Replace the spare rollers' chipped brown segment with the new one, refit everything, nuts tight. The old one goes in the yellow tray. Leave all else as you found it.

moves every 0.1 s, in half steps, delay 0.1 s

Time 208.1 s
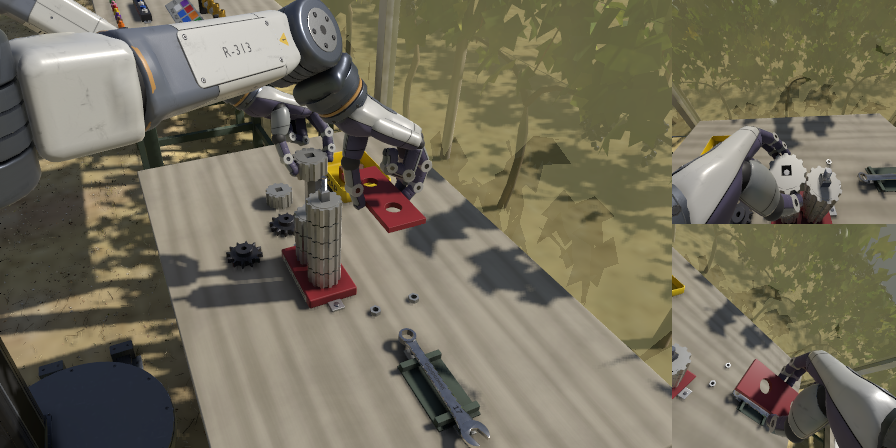C537 R516593391505599487591500540044t515516624i524576626m506576625r490543556l478541551e446532318 L491612442535583457423499436050t515488624i524424625m506423625r490457556l478458551e404598508

hold
L500520500e496502504
L500546500e488512503
L498570502e480520500
L500576502e478524498
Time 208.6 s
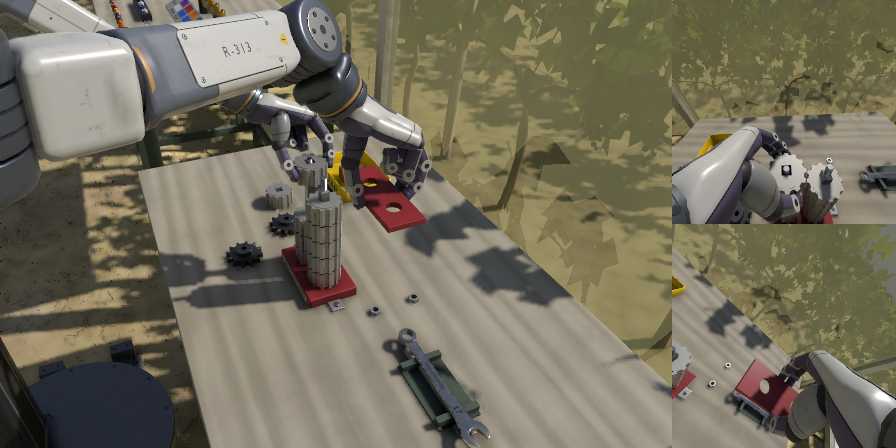C537 R516593391505599487591500540044t515516624i524576626m506576625r490543556l478541551e446532318 L491616442535583457423499436050t515488624i524424625m506423625r490457556l478458551e402598508

L500564500
L500546500
L500530500
L498524502
L500514502
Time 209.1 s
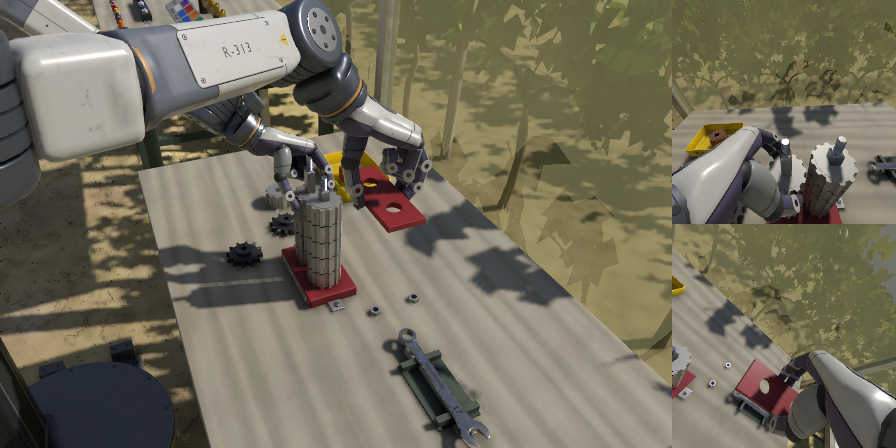C537 R516593391505599487591500541044t515516624i524576626m506576625r490543556l478541551e446532318 L491631442535583457423499436050t515488624i524424625m506423625r490457556l478458551e398603507

L500504500
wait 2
Lt501479497i499510498m500510497
Lt500493500i499503500m500504500
L500498500t500501500i500499500m500499500
Lt500503500i500497500m500497500
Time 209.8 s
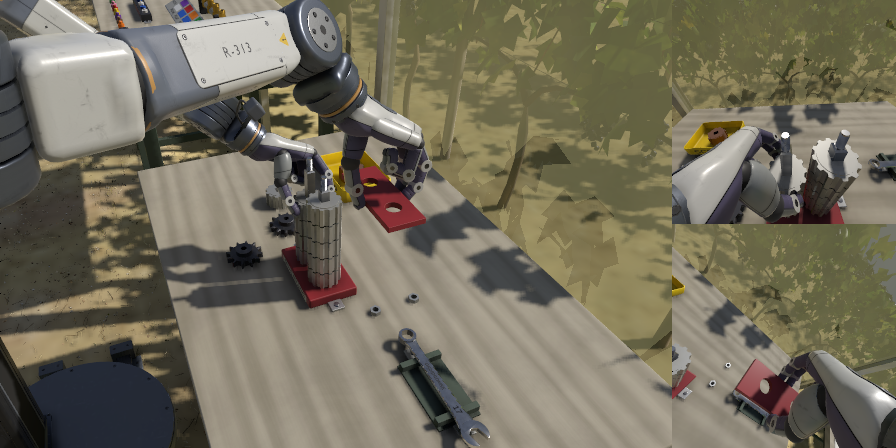C537 R516593391505599487591500541044t515516624i524576626m506576625r490543556l478541551e446532318 L491632442535583457423499436051t515490624i524424625m506423625r490457556l478458551e398604507

Lt500504500i500495500m500495500
L500498500t500508500i500487500m500489500r500502504l500501504
Lt500505500i500490500m500491500l500501503
L498496504t500502500m500494500r500502507l501502506
L482492521t500501500i500497500m500497500r500500504l500500503
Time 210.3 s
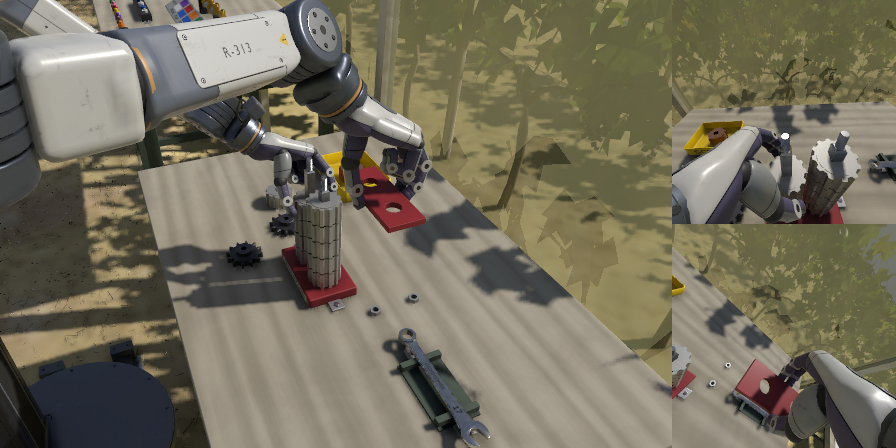C537 R516593391505599487591500540044t515516624i524576626m506576625r490543556l478541551e446532318 L491632442535583457423499436069t515497624i524413626m506413625r490458559l478459553e398604507

L466488543t499500500r500500504l500500503
L452492568t499500500l500500502e458502569
L449500584t500499500r500500502e447498582
L450518598r500500502e433498587
L456536605498502500500l500500501e421498584
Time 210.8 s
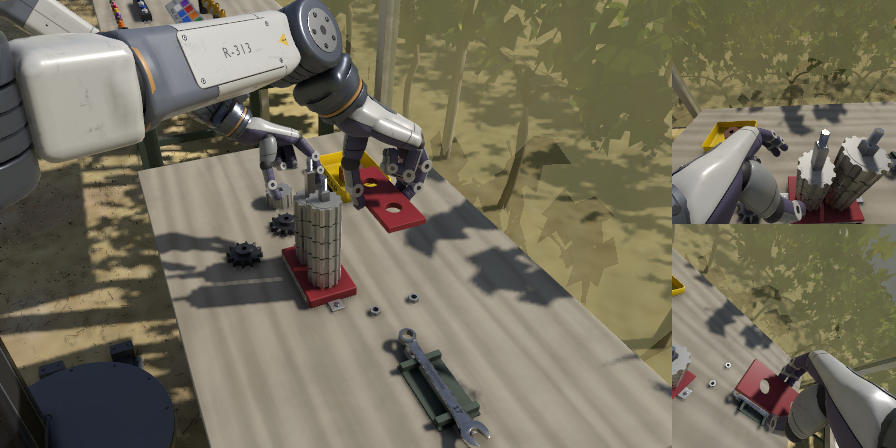C537 R516593391505599487591500541044t515516624i524576626m506576625r490543556l478541551e446532318 L482630457535583457423500436072t515497624i524410626m506410625r490459564l478460558e387604523

L457546609r500501501e415494582
L457548609498502498500e416488576
L457546611l501501501e416482572
L457546611e419476564
Rt502521496i498488497m500490497 L457546609500500498500e421472556
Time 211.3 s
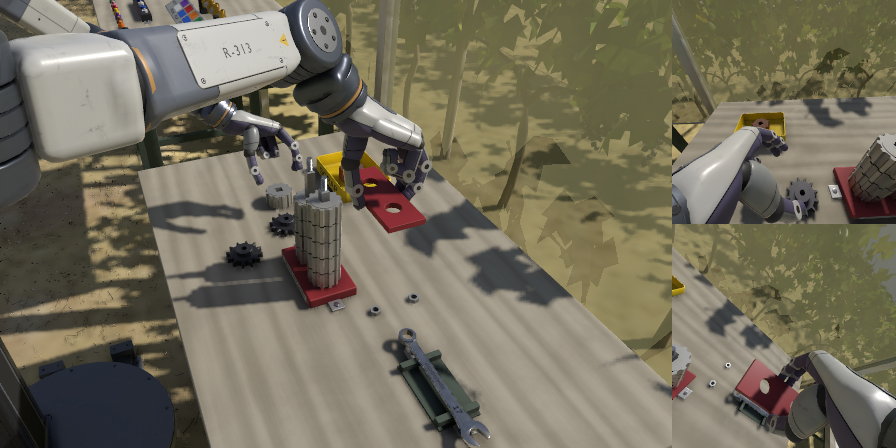C537 R516593391505599487591500541044t515516624i524576626m506576625r490543556l478541551e446532318 L472640481535582456422500437072t515497624i524410626m506410625r490460566l478460559e370602539

L462548603500502498500
L479548569
L498544528
L506528500
L504512496
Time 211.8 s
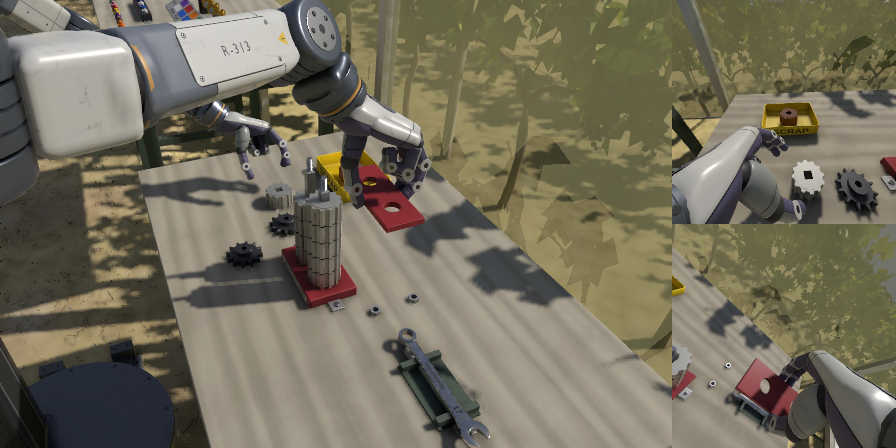C537 R516592391505599487591500540044t515516624i523575625m506576625r490543556l478541551e446532318 L465652501536582455421500438072t515497624i524410626m506410625r490460566l479461560e357598547

hold
hold
hold
L509512489498498500500
L518526477
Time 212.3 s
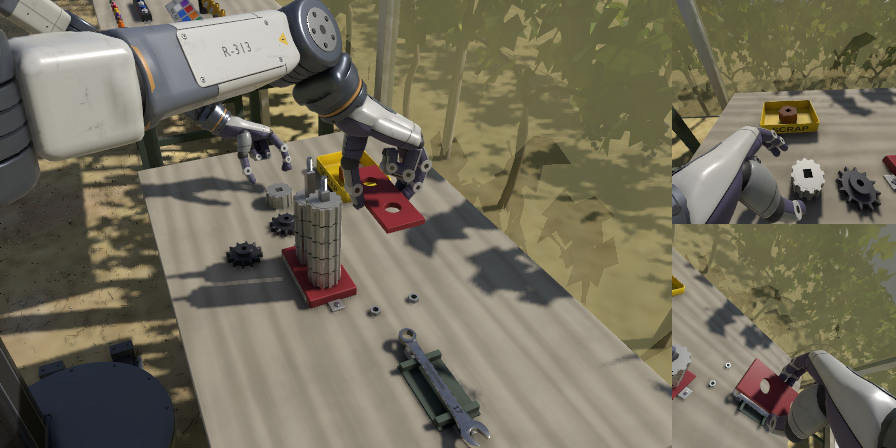C537 R516593391505599487591500541044t515516624i523575625m506576625r490543556l478541551e446532318 L465653501536582455422500438072t515497624i524410626m506410625r490460566l479461560e357599546

L522534472
L520532474
L518528477
L514524481
L509514489
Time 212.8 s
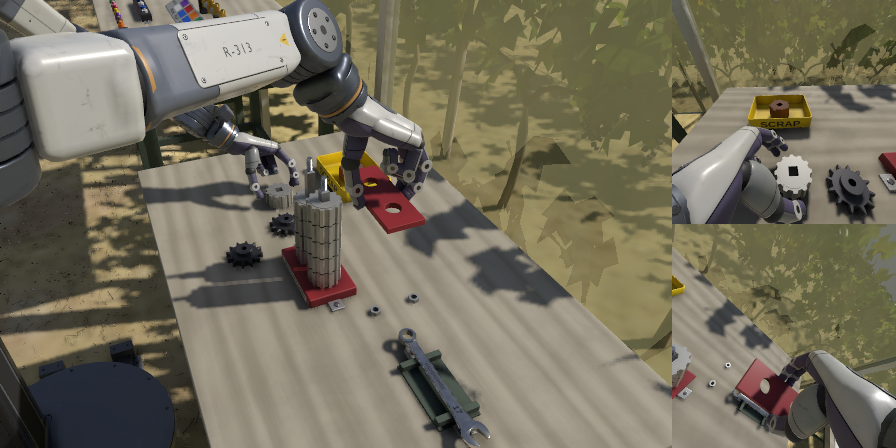C537 R516593391505599487591500540044t515516624i523575625m506576625r490543556l478541551e446532318 L470660495536582455422500437072t515497624i524410626m506410625r490460566l479461560e361604539

hold
hold
L500500500t500495500i500504500m500505500
Rt500521496i499489498
Lt500495500i500504500m500505500
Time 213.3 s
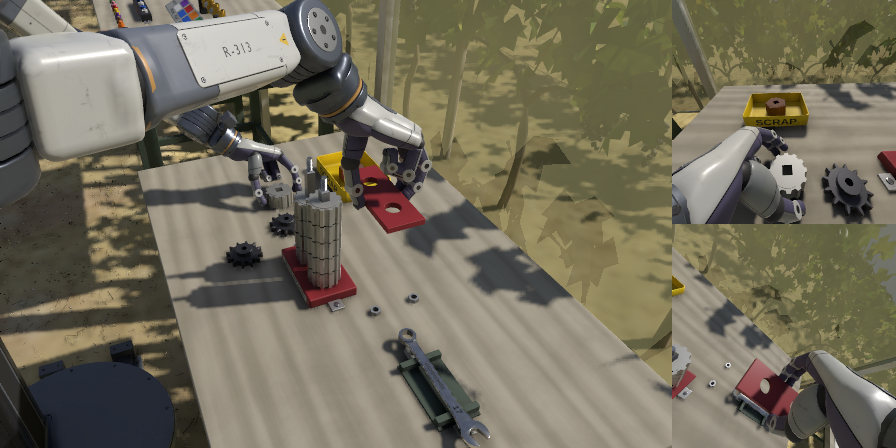C537 R516593391505599487591500541044t515516624i523575625m506576625r490543556l478541551e446532318 L471662493536582455422500437070t515496624i524410626m506411625r490460566l479461560e362606538

Lt500495500i500504500m500505500
Lt500495500i500504500m500505500
Li500505500m500505500
Lt500501500i500505500m500505500
Li500505500m501500500
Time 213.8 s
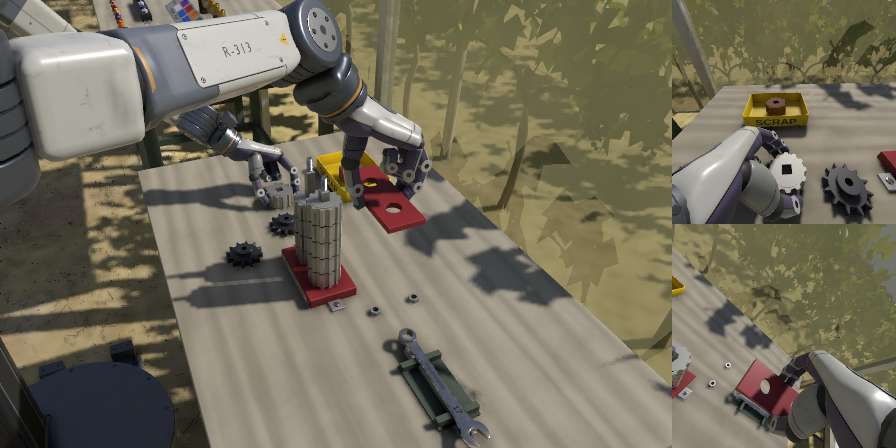C537 R516593391505599487591500540044t514516624i523575625m506576625r490543556l478541551e446532318 L471662493536582455422500437055t515489624i524418626m506419625r490460566l479461560e362606537

Li500505500m500499500
Li500505500
Lt500498500i500501500m500501500
Lt501488499i499505499m500506499r500500499l500500499
Lt501478497i499509498m500510498r500500497l500500497
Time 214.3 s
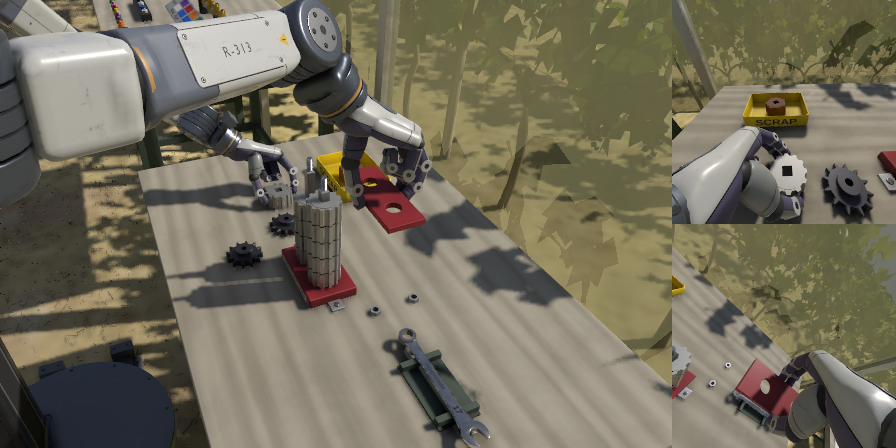C537 R516593391505599487591500540044t514516624i523575625m506576625r490543556l478541551e446532318 L471662493536582455422500437053t515490624i524423626m506421625r490460566l479461559e363606537

Lt502472495i498513497m500512497l501500497
Lt502474496r500500497
Lt502473495i498515497m500514497r500500497l501499497
hold
Lr500500497
Lm499513497r500500497l500500498
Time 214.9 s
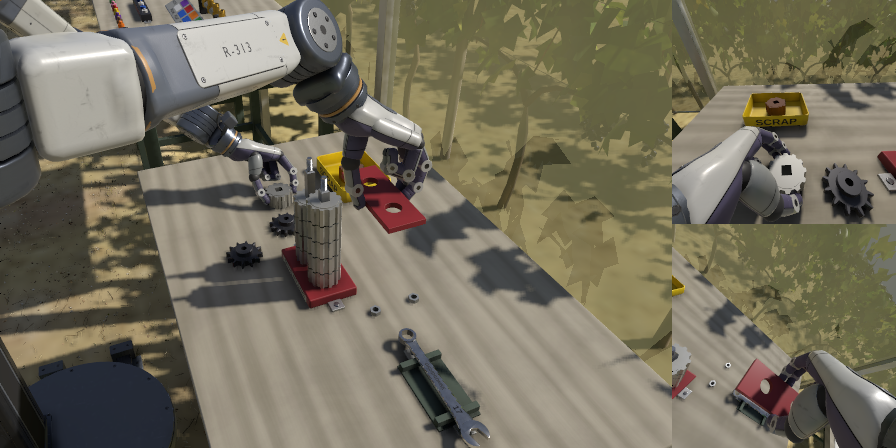C537 R516593391505599487591500540044t514516624i523575625m506576625r490543556l478541551e446532318 L471662493536582455422500437050t515488624i524423625m506422625r491460561l479460555e363606537

hold
L500486500e503494508
L500460500r499499498l500499498e505484518
L505432490e511480519
L510410471e523480512
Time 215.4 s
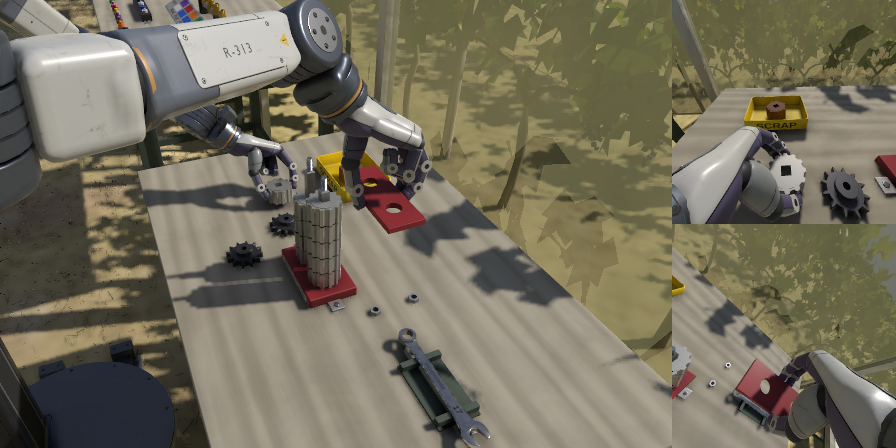C537 R516593391505599487591500541044t514516624i523575625m506576625r490543556l478541551e446532318 L472656493536582455422500437050t515488624i523423625m505422625r490459557l479459552e363603540

L516398453e538484501
L521394441502500500500r500498499l500499499e553486492
L523396438e561486485
L525394434e568484477
L525392434e574482472
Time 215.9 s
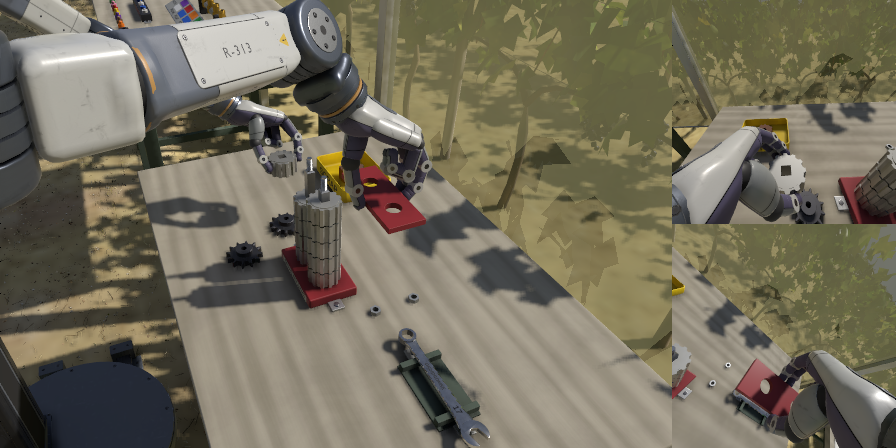C537 R516593391505599487591500540044t514516624i523575625m506576625r490543556l478541551e446532318 L476633481536582456422500437050t515488624i523423625m505422625r490458556l478458551e372600539

L525392436500500502500e577478468
L525392436502500502500e581474464
L525394436e582468458
L525398432502502500500e582464452
L526404428e583458444
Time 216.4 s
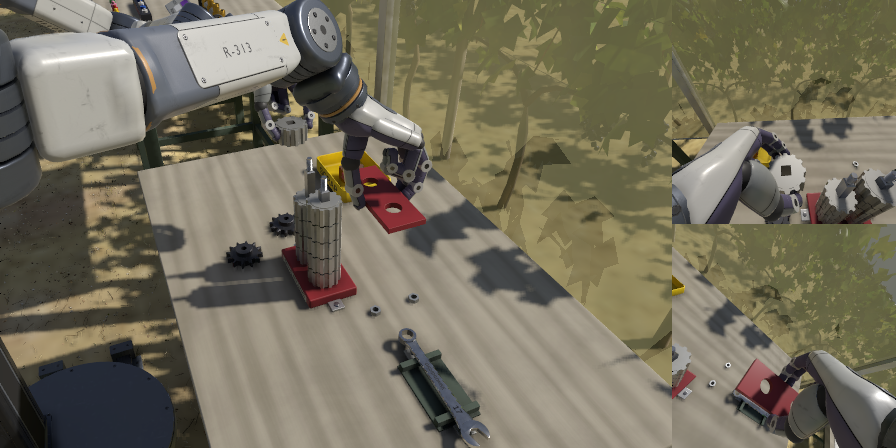C537 R516593391505599487591500540044t514516624i523575625m506576625r490543556l478541551e446532318 L483604463535583457422500437050t515488624i523423625m505422625r490458556l478458550e396593528

L531430418
L536472405502500502500t501473495i499514498
L533512414
L521534443
L508536479
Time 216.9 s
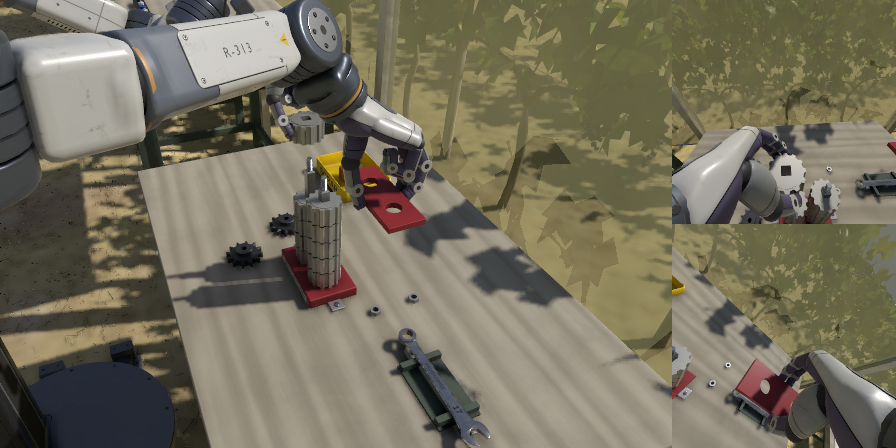C537 R516593391505599487591500540044t514516624i523575625m506576625r490543556l478541551e446532318 L490597444534584458422500437050t514488624i524424625m506422625r490458556l478458550e409588514

L500520496
hold
hold
hold
hold
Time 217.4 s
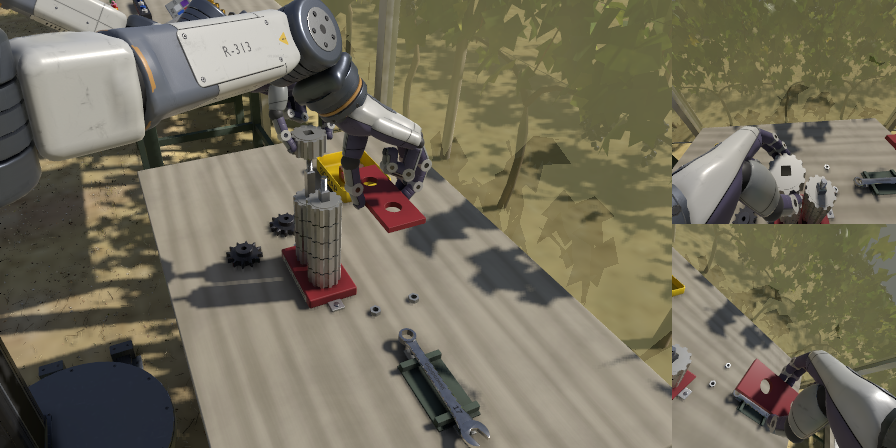C537 R516593391505599487591500541044t514516624i523575625m506576625r490543556l478541551e446532318 L491601442534584457422500437050t514488624i524424625m506422625r490458556l478458550e409590511

hold
L500504502496500500500e500498504
L502510500494498502500
L502522500
L500528500
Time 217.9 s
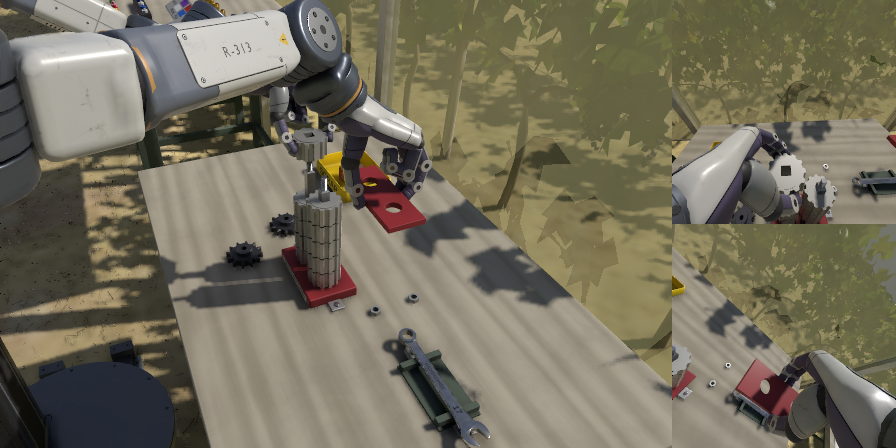C537 R516593391505599487591500540044t514516624i523575625m506576625r490543556l478541551e446532318 L491603442534583456422498437050t514488624i524424625m506422625r490458556l478458550e408590511

L498532500
L500532500
L498530500
L498522502
L500512500
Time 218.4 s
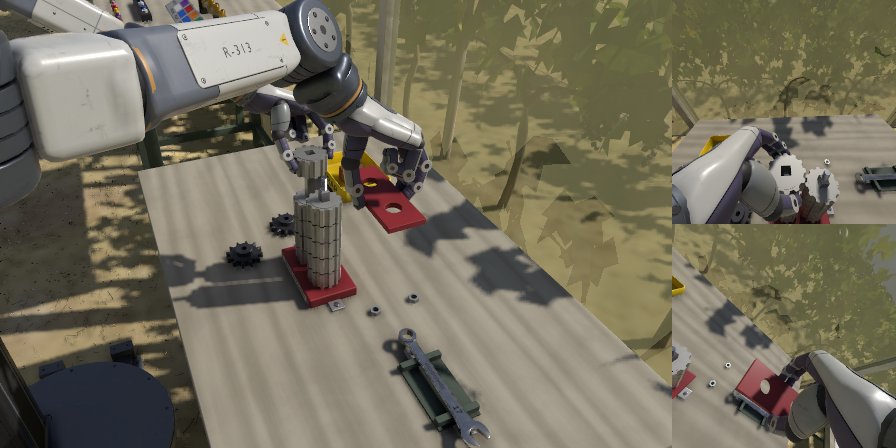C537 R516593391505599487591500540044t514516624i523575625m506576625r490543556l478541551e446532318 L491611442534583455423498437050t514488624i524424625m506422625r490458556l478458550e405594511

hold
hold
hold
L500520502
L500542502e490510503
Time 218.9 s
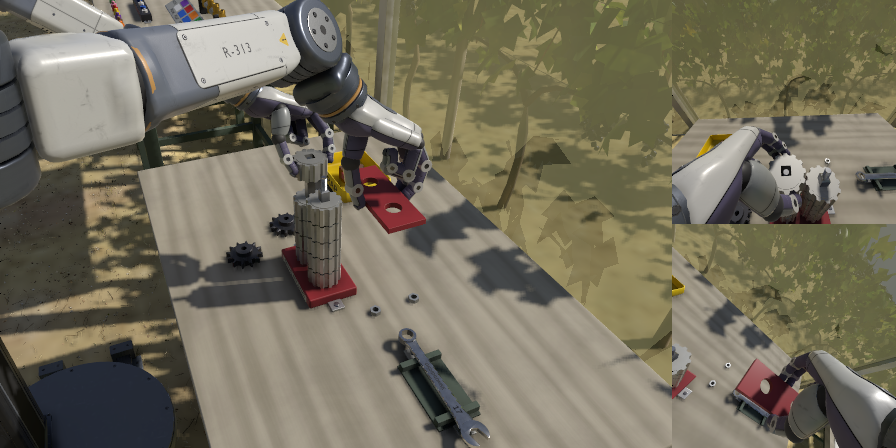C537 R516593391505599487591500540044t514516624i523575625m506576625r490543556l478541551e446532318 L491612442534583455423498437050t514488624i524424625m506422625r490458556l478458550e405595511

L500550502t503473495
L500540502
L500532500
L500526500
L500514500
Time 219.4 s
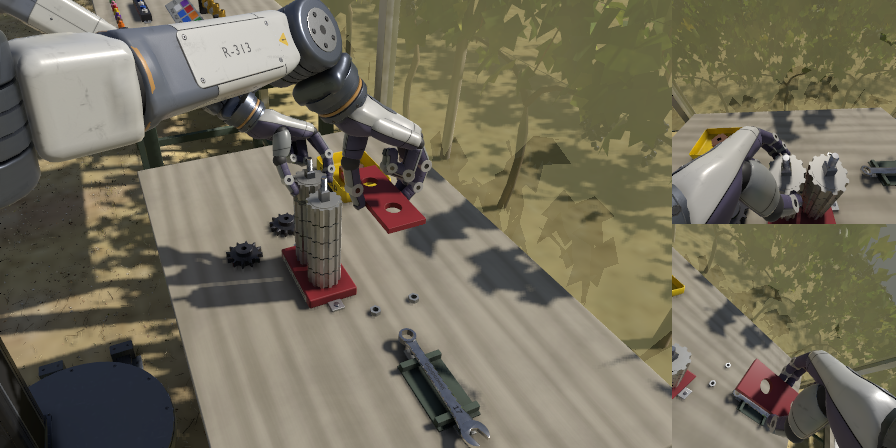C537 R516593391505599487591500541044t514516624i523575625m506576625r490543556l478541551e446532318 L491623442534583455423498437050t514488624i524424625m506422625r490458556l478458550e402598511

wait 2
Lt501486499i499507499m500507499
L500500500t499500500i500501500m500501500
Lt500502500i500498500m500498500
Lt500504500i500496500m500496500
Lt501508500i500488500m500489500r500501502l500501501
L500498500i500489500m500491500r500503503l500502505
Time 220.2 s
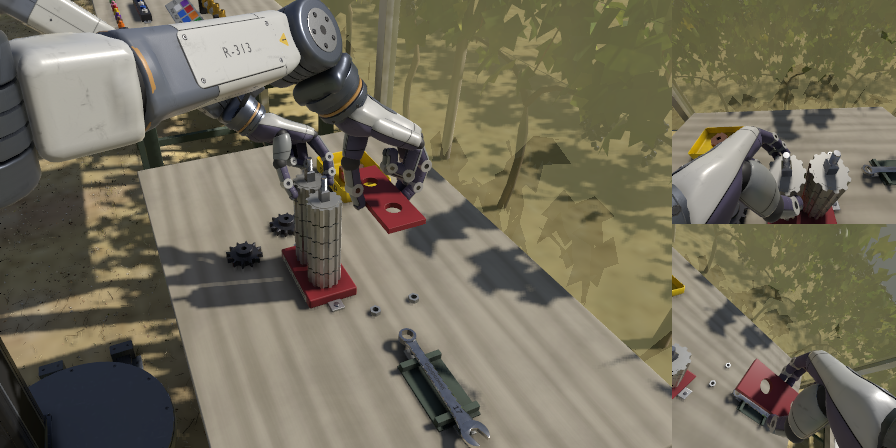C537 R516593391505599487591500541044t514516624i523575625m506576625r490543556l478541551e446532318 L491623442534583456423498437055t514491624i524422625m506420625r490458556l478458550e402598511

Lt501503500r500502506l500501504
L498496504t500499500i500498500r500501504l501502504
L484492519t500498500r500500503l501501504
R498500504 L471486540t500498500r500500502l501501504
R488502523 L461478561r500500502e471496562
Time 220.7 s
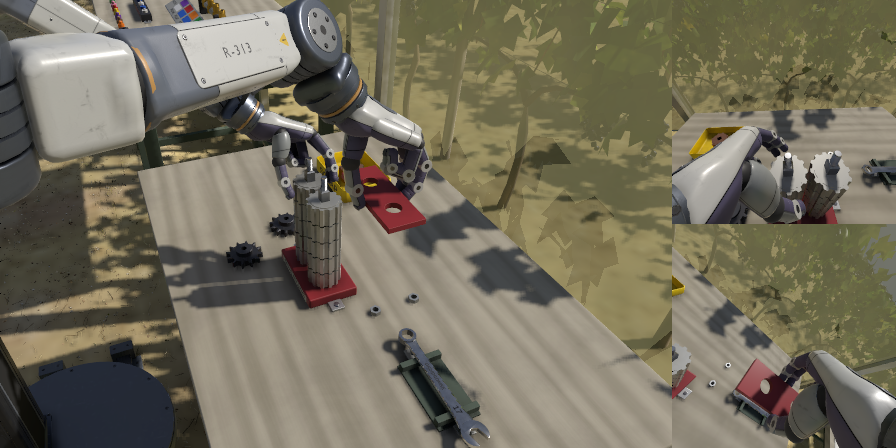C537 R516593391505599487591500541044t514516624i523575625m506576625r490543556l478541551e446532318 L490622443534583455423498437070t515496624i524411626m506411625r490460562l479461556e401599512

R476506546 L462468573r500500502e468488572
R469510566 L469456590r500500502l500500501e466478578
R466512574 L478446599500500498500r500500502e464472579
R464514573 L485436607e461464581
R462514573 L485434607500502498500e460460579
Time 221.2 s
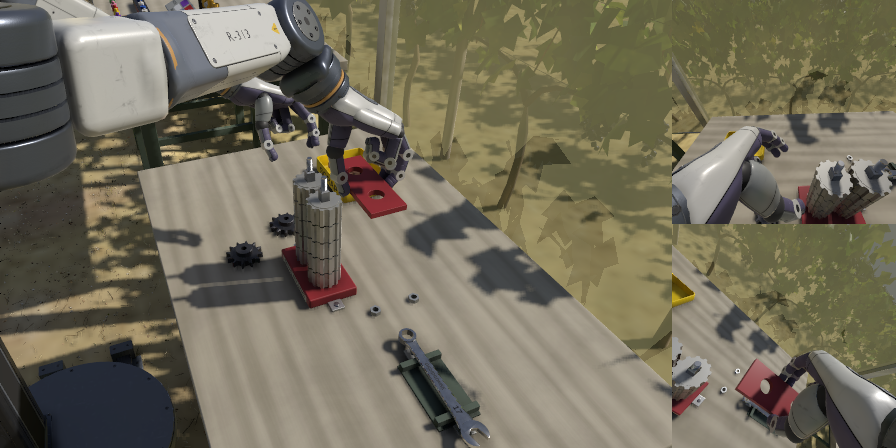C537 R511595402506599487591500541044t514516624i523575625m506576625r490543556l478541551e451530324 L482614463535583456423499436069t515495624i524411626m506411625r490460565l479461559e393595529

R462512573 L485434607500502498500e456456577
R464514575 L486438603
R464514575 L489446587500500498500
R464514573 L493460566
R464514571e535492567 L497478536
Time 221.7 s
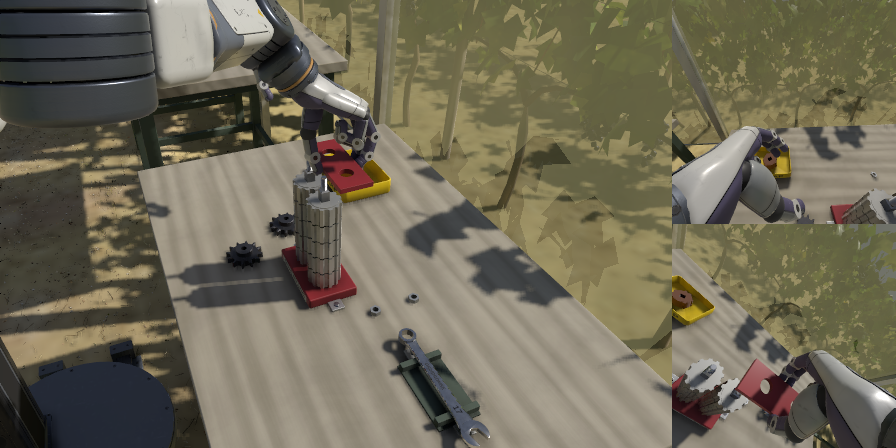C537 R500599423506599487591500540044t514516624i523575625m506576625r490543556l478541551e462528341 L478597490536582456422500437069t515495624i524411626m506411625r490460566l479461559e381584548

R467516568e532496571 L499492514
R476524548e524502552
R486530527
R493524509
R498510502
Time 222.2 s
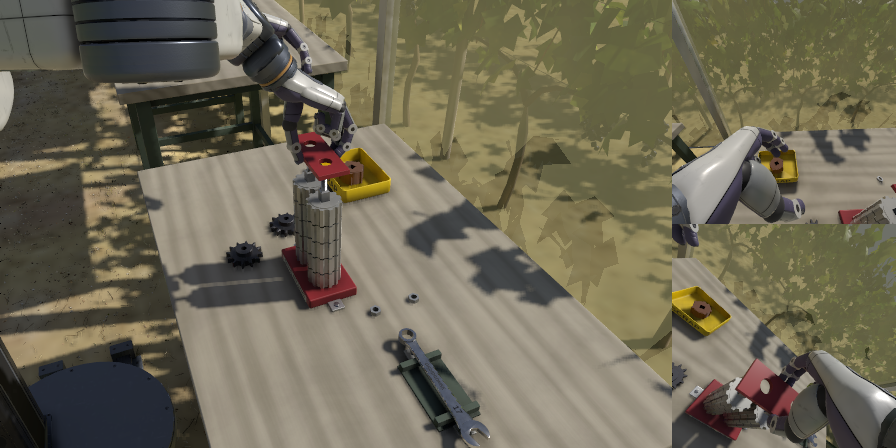C537 R494604435505599487591500540044t514516624i523575625m506576625r490543556l478541551e468529352 L478595493536582456422500437069t515495624i524411626m506411625r490460566l479461559e380583549

hold
hold
hold
R500504502498500500500
R500510502
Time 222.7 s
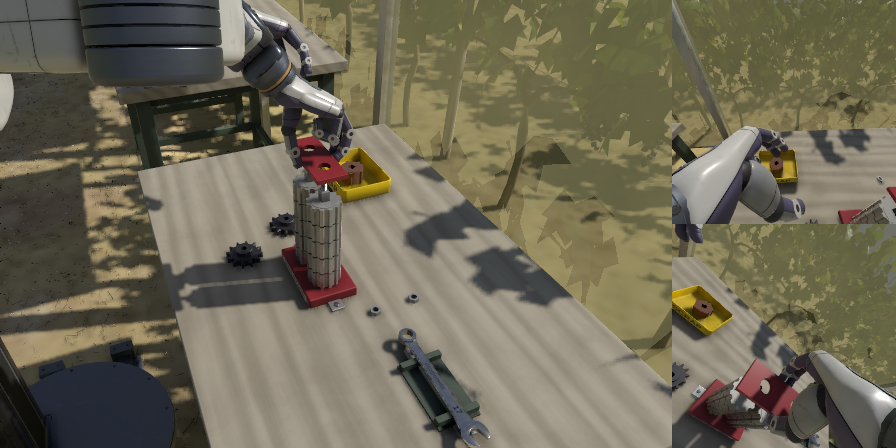C537 R494605435505599487591500540044t514516624i523575625m506576625r490543556l478541551e468529352 L478595493536582456422500437069t515495624i524411626m506411625r490460566l479461559e380583549

R500526502
R500538500
R500546500
R500546500
R498540500e505516512
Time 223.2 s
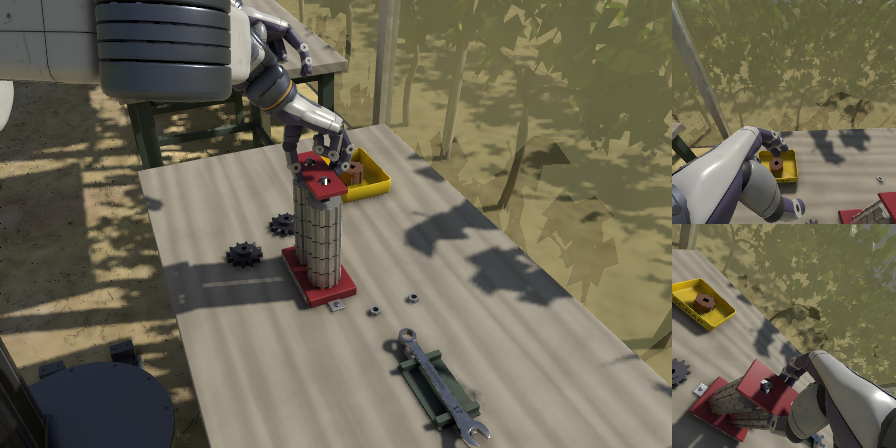C537 R494614435505599486591501540044t514516624i523575625m506576625r490543556l478541551e469534354 L478595493536582456422500437069t515495624i524411626m506411625r490460566l479461559e380583549

R498532500
R500518500
R500506500
Rt503521496i500490498
hold
hold
